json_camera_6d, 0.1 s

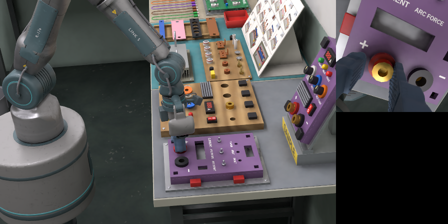R 35 101 1630, 12 88 47, 16 45 -88, 37. Base. Camera 1827, -7 -84 -54
{"arm": {"position": [0.035, 0.101, 1.630], "rotation": [0.980, -0.178, 0.088, 0.160, 0.446, -0.881], "gripper": 0.037}, "base": [0.000, 0.000, 0.000]}

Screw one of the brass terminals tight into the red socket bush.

{"arm": {"position": [0.035, 0.100, 1.631], "rotation": [0.980, -0.180, 0.088, 0.161, 0.443, -0.882], "gripper": 0.037}, "base": [0.000, 0.000, 0.000]}
